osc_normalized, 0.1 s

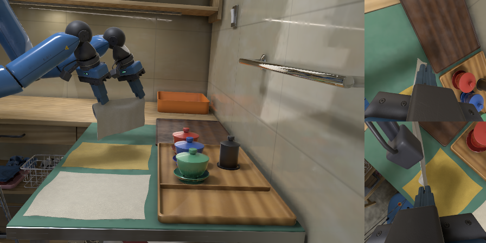R 499 -12 973, 31 31 -90, 70 -71 0, 2. L 632 124 972, 44 18 -88, 69 -69 20, 2. Base. Camera 508 -1142 1159, 22 95 -22, 98 -21 6

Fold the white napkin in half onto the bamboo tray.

[0.000, 0.000, 0.000, 0.000, 0.000, 0.000, 1.00, 0.000, 0.000, 0.000, 0.000, 0.000, 0.000, 1.00, 0.000, 0.000, 0.000]
